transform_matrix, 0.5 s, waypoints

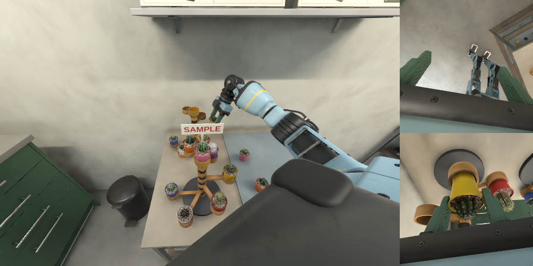R 601 -411 186, 12 41 -91, -96 27 0, 51. L 334 396 420, 0 0 -100, 26 -97 0, 110. Base. Head -32 40. Camera 149 -45 591, 65 -41 -64, -53 -85 0
right matrix: -0.240 -0.964 0.116 0.601 -0.873 0.267 0.409 -0.411 -0.425 -0.003 -0.905 0.186; gripper: 0.051
left matrix: 0.966 0.259 0.003 0.334 0.259 -0.966 -0.002 0.396 0.002 0.002 -1.000 0.420; gripper: 0.110
base: 0.000 0.000 0.000
head: -0.559 0.698

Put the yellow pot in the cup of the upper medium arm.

right matrix: -0.240 -0.964 0.115 0.601 -0.873 0.267 0.409 -0.412 -0.425 -0.002 -0.905 0.172; gripper: 0.038
left matrix: 0.966 0.259 0.003 0.334 0.259 -0.966 -0.002 0.396 0.002 0.003 -1.000 0.420
